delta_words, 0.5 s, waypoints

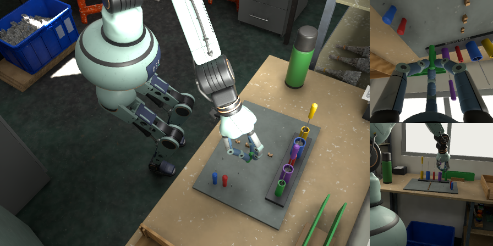R 118 766 454, 36 87 -34, 92 -28 26, 11, tips 0 -13 146, 12 8 147, -11 7 146. Base. Camera 905, -6 80 59, 100 8 0

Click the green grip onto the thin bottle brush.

R right 29 up 21 near 12 tipnear 10 ccw 18 tipright 8 close 11t499509496i489492493m507497496 B500500500
